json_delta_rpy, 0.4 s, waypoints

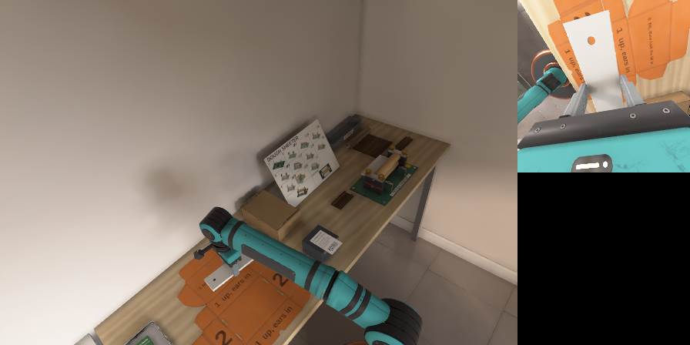R 450 -351 283, 0 0 -100, 49 -87 0, 55. Base. Camera 349 357 1269, -5 -76 -64, -98 18 -13

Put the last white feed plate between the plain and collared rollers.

{"arm": {"position": {"x": 0.2, "y": 0.2, "z": 0.3}, "rotation": {"roll": 0.5, "pitch": 0.2, "yaw": 0.1}, "grip": 0.43}, "base": {"forward": -50.2, "left": -73.3, "turn_left": -10.7}}
